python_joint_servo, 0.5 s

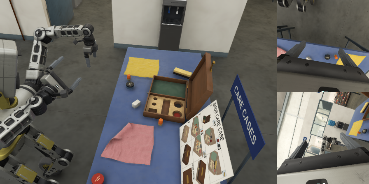R joints 140 40 -103 106 48 9 -34, 395 52 489, 26 95 17, 51 2 -86, 110. L joints 6 135 0 87 135 -98 -2, 330 456 271, 0 0 -100, 0 100 0, 110. Torso joints 280. Base. Camera 797 -644 1037, -10 74 -66, 99 17 3
right.servo_j([2.441, 0.690, -1.795, 1.850, 0.843, 0.158, -0.594])
right.gripper.move(0.110)
left.servo_j([0.109, 2.350, 0.008, 1.524, 2.347, -1.717, -0.027])
left.gripper.move(0.110)
torso.move(0.280)
base.move(0.000, 0.000, 0.000)

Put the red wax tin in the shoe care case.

right.servo_j([2.432, 0.890, -1.798, 1.962, 1.334, -0.470, -0.176])
